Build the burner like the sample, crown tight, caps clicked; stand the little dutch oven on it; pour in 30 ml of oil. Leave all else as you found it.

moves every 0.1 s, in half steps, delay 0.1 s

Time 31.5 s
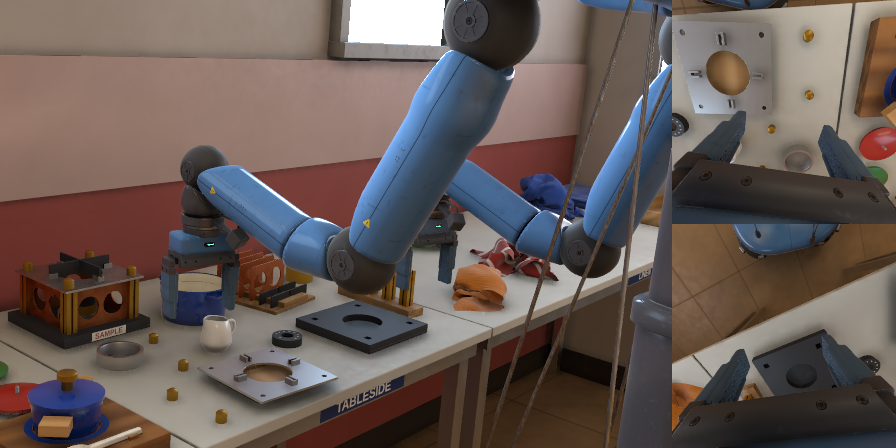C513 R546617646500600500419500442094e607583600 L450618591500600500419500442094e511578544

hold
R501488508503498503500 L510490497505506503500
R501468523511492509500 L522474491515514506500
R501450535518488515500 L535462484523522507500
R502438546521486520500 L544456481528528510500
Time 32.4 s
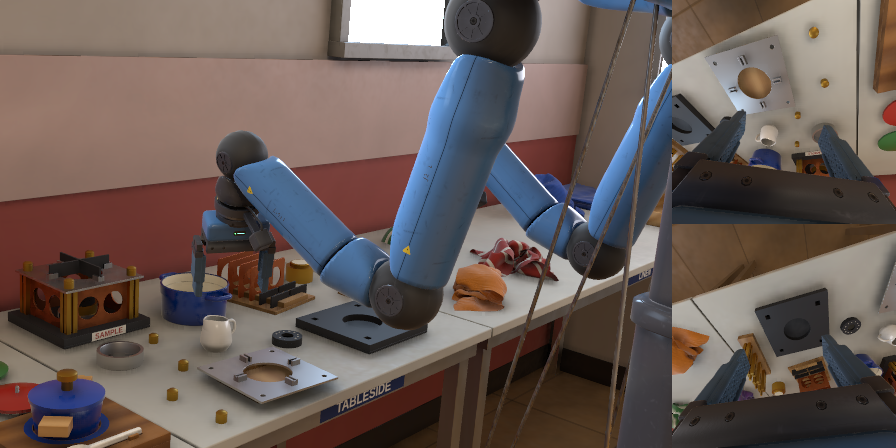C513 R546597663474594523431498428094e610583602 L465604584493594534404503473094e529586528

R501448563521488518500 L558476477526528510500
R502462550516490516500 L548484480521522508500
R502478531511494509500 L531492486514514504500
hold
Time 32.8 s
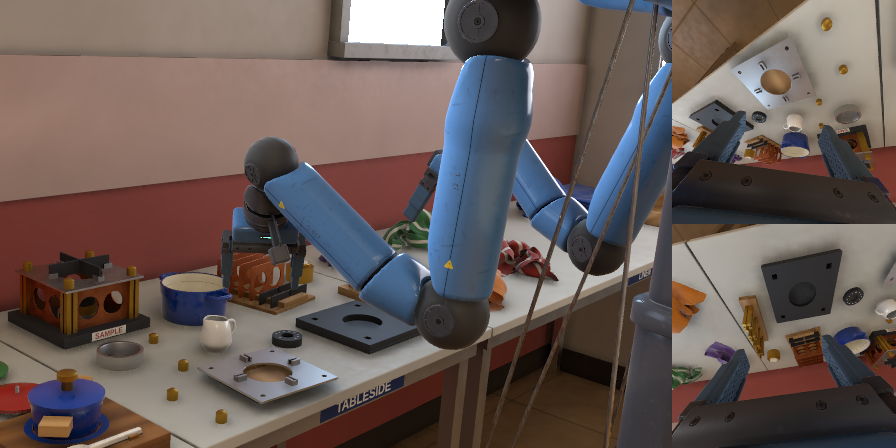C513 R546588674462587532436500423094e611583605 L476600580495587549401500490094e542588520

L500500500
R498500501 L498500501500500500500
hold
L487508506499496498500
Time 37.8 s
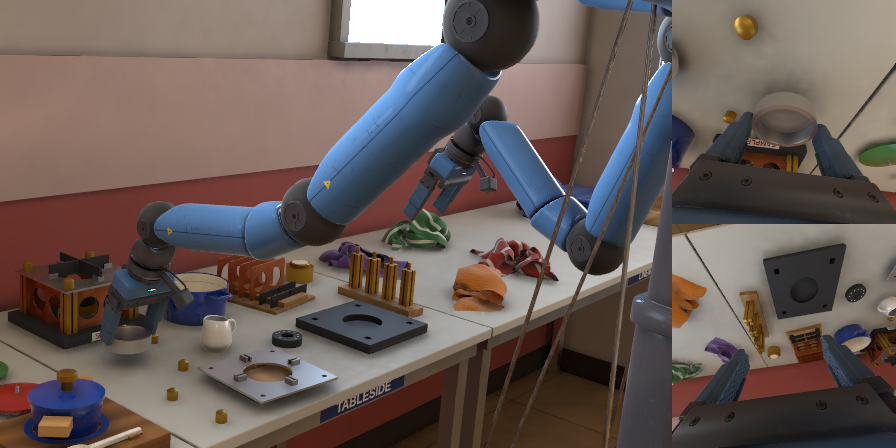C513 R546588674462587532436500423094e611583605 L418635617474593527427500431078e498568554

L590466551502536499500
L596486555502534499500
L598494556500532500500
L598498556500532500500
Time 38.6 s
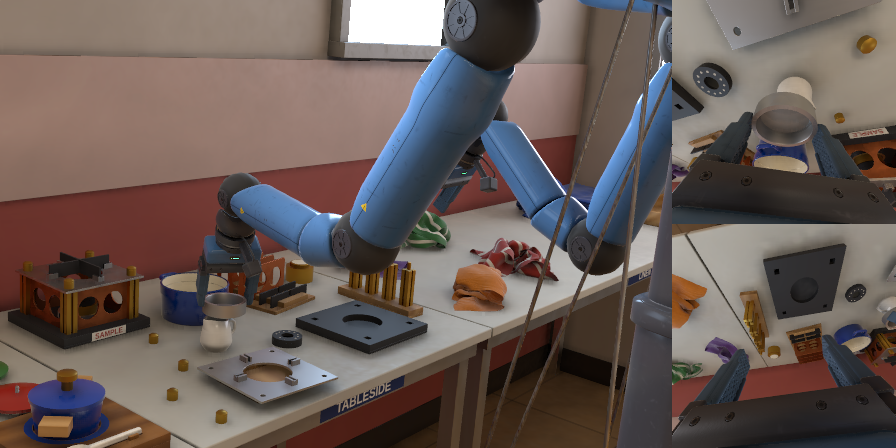C513 R546588674462587532436500423094e611583605 L463628642491593536403499477078e516575556

L598500554501530497500
L595498553500530500500
L597498552500530500500
L597498552502530499500
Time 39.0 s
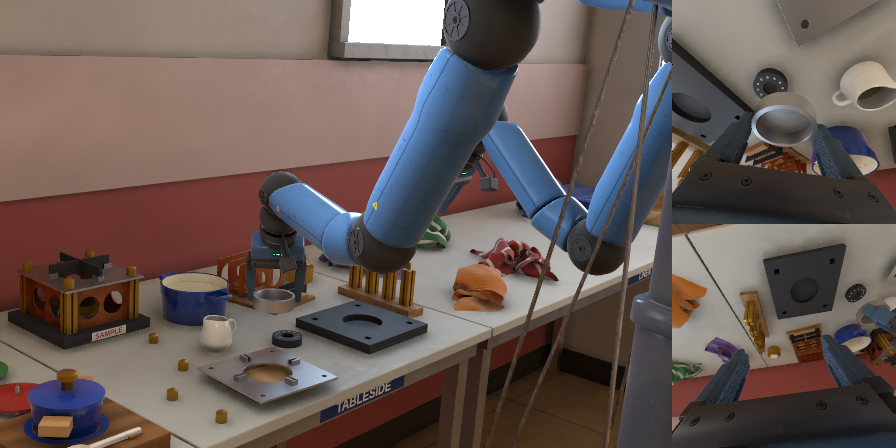C513 R546588674462587532436500423094e611583605 L485628654500593537400500500078e521574561

L596500551502530499500
L599502552500532500500
L597508552500534500500
L591524548500532500500
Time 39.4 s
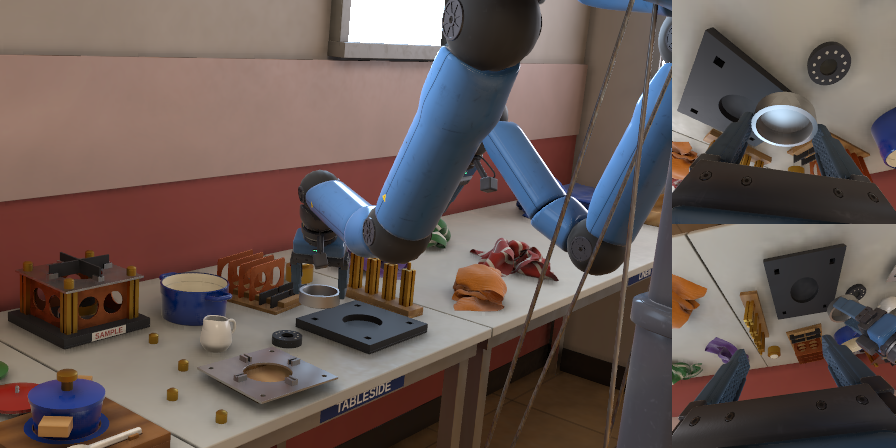C513 R546588674462587532436500423094e611583605 L506630666509593536403500525078e526571569

L581536541500530500500
L561540531502524499500
L535534518502516499500
L515520508500508500500
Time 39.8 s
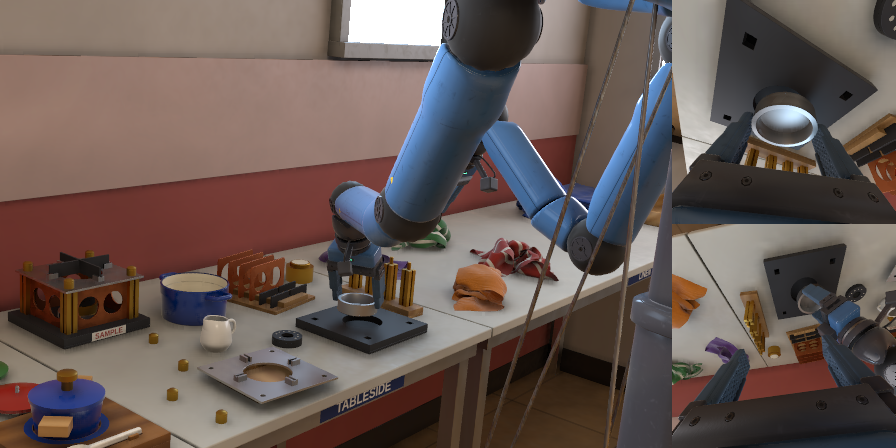C513 R546588674462587532436500423094e611583605 L520638674516593534409500542078e529565578

hold
hold
hold
hold
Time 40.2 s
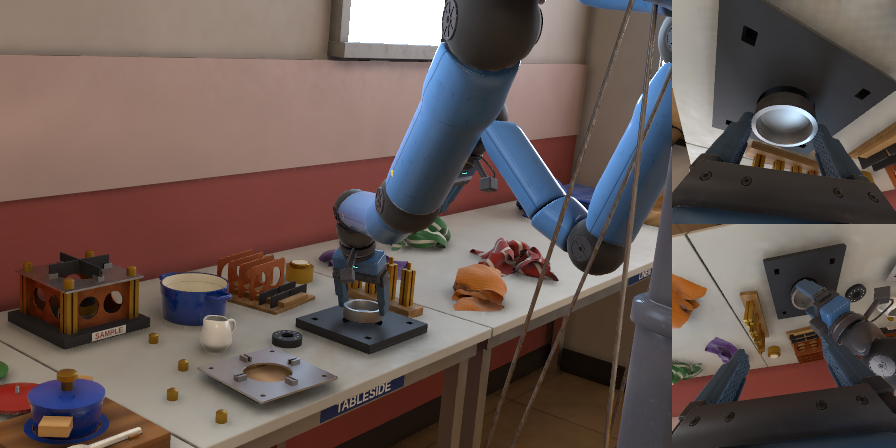C513 R546588674462587532436500423094e611583605 L521639674516593534410500543078e529564579

hold
L499502498
L499506498
L501508497
L502506499
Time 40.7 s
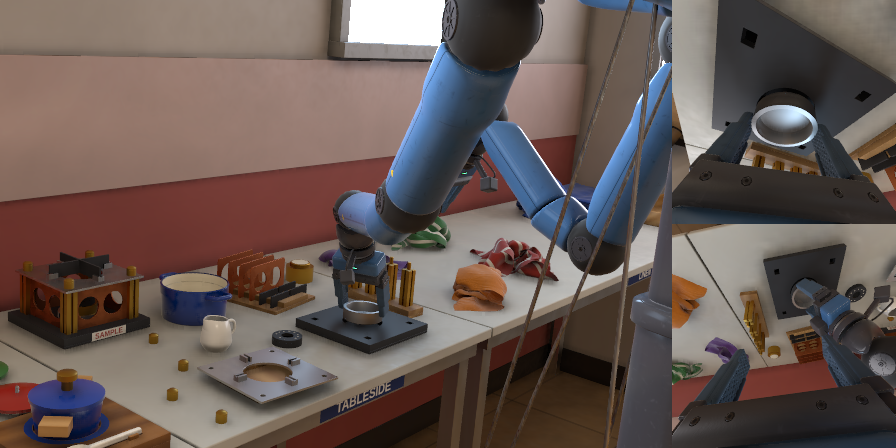C513 R546588674462587532436500423094e611583605 L520640674516593534410500543078e529564579

L502508499
L500508500
L500508500
L499508498
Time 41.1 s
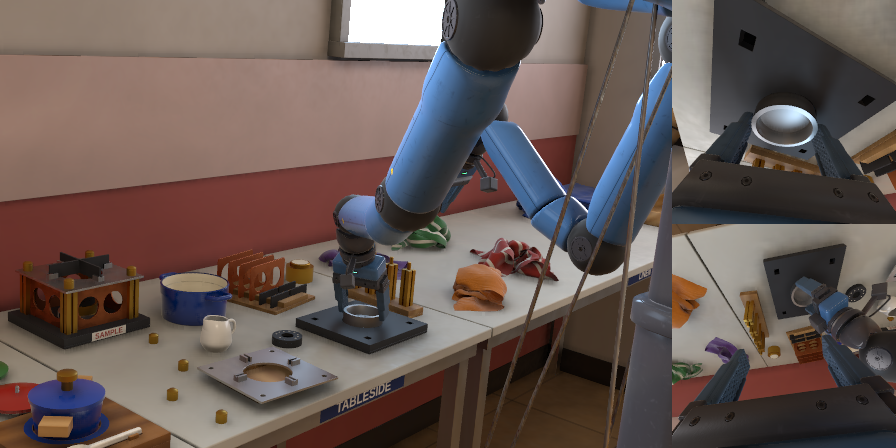C513 R546588674462587532436500423094e611583605 L521642674516593534410500543078e529563580

L499508498
L500510500
L500506500
hold
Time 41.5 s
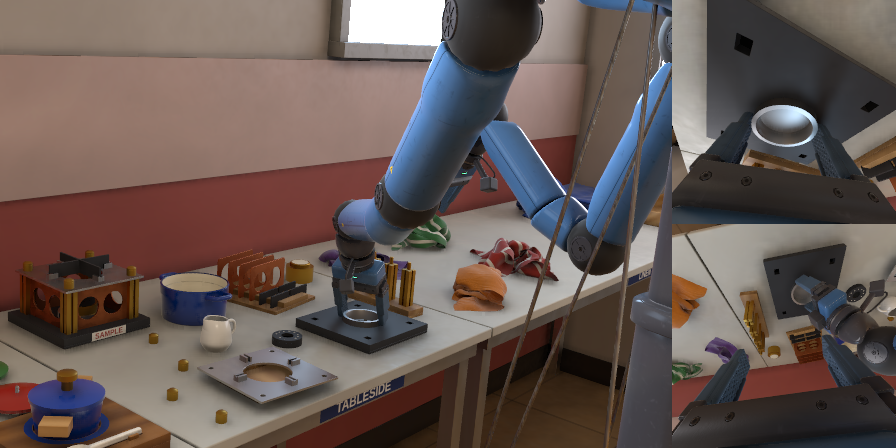C513 R546588674462587532436500423094e611583605 L521645674516593534410500543078e528562581

hold
L499500498500500500514
hold
hold
hold
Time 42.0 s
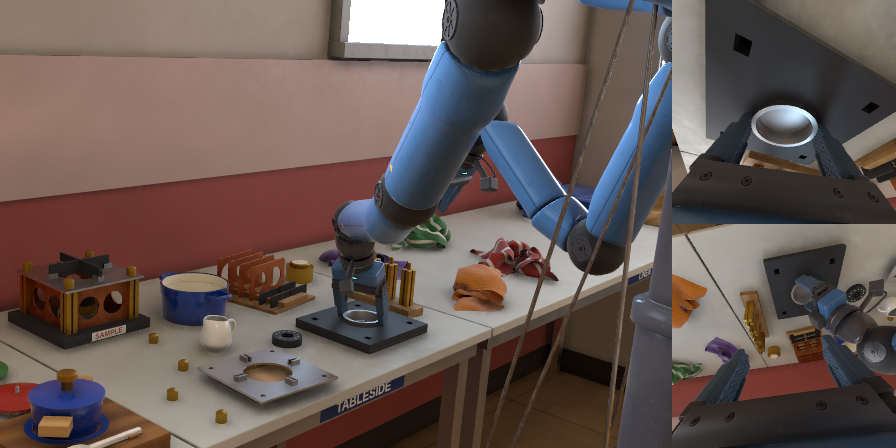C513 R546588674462587532436500423094e611583605 L521645674516593534410500543085e528562581

hold
hold
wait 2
L500478500
L499456496500498500500
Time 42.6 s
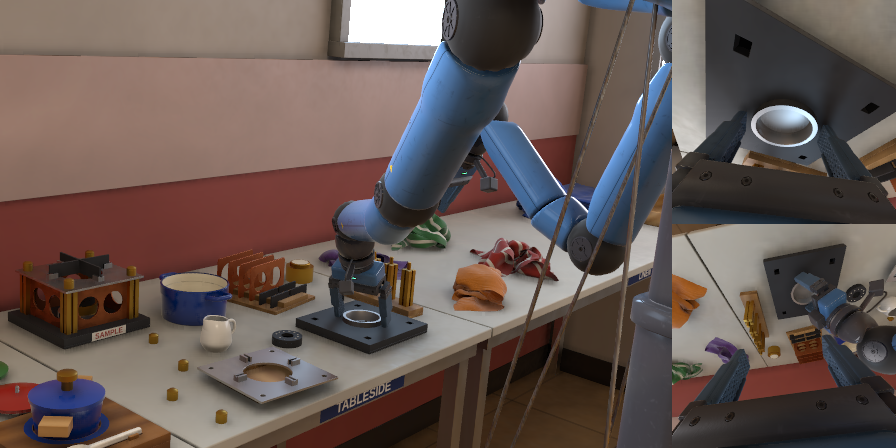C513 R546588674462587532436500423094e611583605 L520643674516593534410500543092e529563580

L489452472500494500500
L478458444500492500500
L467462425502490499500
L461466412502488499500
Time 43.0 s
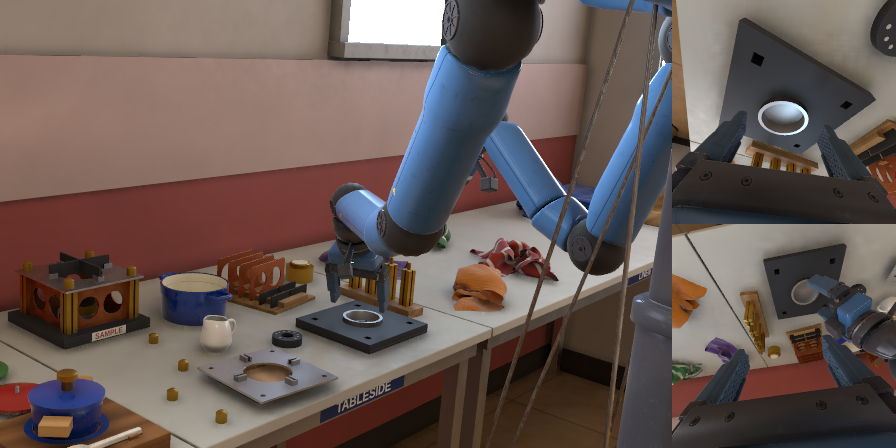C513 R546588674462587532436500423094e611583605 L515632661514592536407500536092e530574565

L458468404501488497500
L458468404501488497500
L460470404500490500500
L460470404500490500500
